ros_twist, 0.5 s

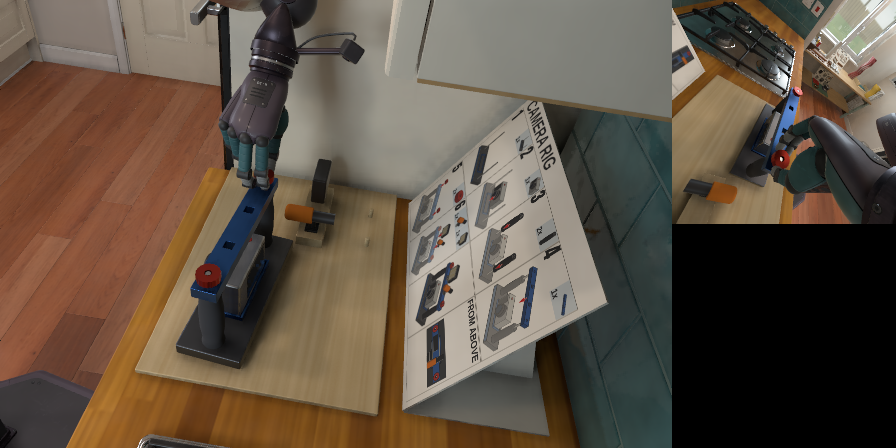R 501 293 167, 1 1 -100, 1 -100 -1, 21, tips 15 28 124, 24 64 125, 6 64 125, -10 43 56, -22 42 50. Camera 753 -267 643, -18 72 -68, 94 33 10

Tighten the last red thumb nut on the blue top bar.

twist: {linear: {x: 0.001, y: -0.002, z: -0.001}, angular: {x: -0.02, y: 0.00, z: -0.42}}
gripper: {position: 0.006}
thumb: {thumb_x: -0.002, thumb_y: 0.002, thumb_z: 0.000}
index: {index_x: 0.000, index_y: 0.000, index_z: 0.000}
middle: {middle_x: 0.000, middle_y: 0.000, middle_z: 0.000}
ring: {ring_x: 0.000, ring_y: 0.000, ring_z: 0.000}
little: {little_x: 0.000, little_y: 0.000, little_z: 0.000}
